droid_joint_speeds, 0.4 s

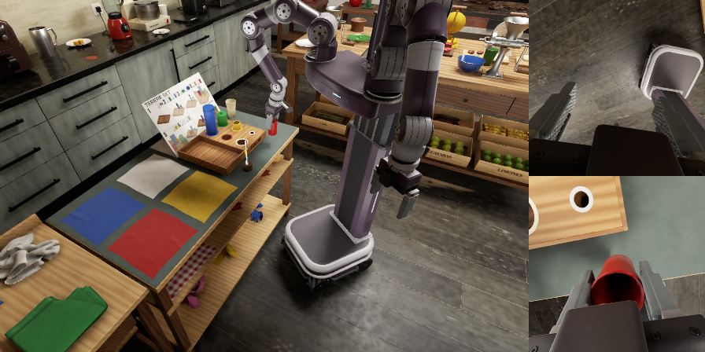R joints 44 65 38 110 3 -43 9, 208 -342 113, 10 -15 -98, -82 -57 0, 53. L joints 56 9 58 81 0 32 -56, 261 485 336, 0 0 -100, 0 -100 0, 94. Torso joints 901. Base. Camera 799 868 931, -31 -69 -66, -91 42 -2

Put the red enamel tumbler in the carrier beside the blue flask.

[-0.32, -0.15, -0.20, -0.05, 0.13, 0.41, 0.19, 0.49, 0.00, 0.00, 0.00, 0.00, 0.00, 0.00, 0.00, 0.00, 0.000, 0.000, 0.000, 0.000]
